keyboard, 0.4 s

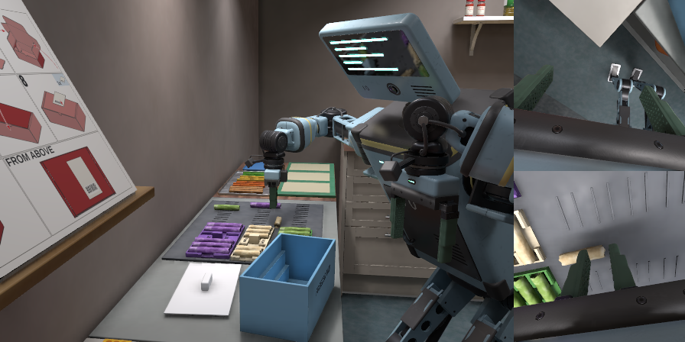R 54 447 1593, 0 100 0, 15 0 99, 25. L 271 289 790, -1 100 0, -36 -1 93, 110. Base. Camera 519, 0 21 98, 100 0 0

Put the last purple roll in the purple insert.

R> a14 w113 e1
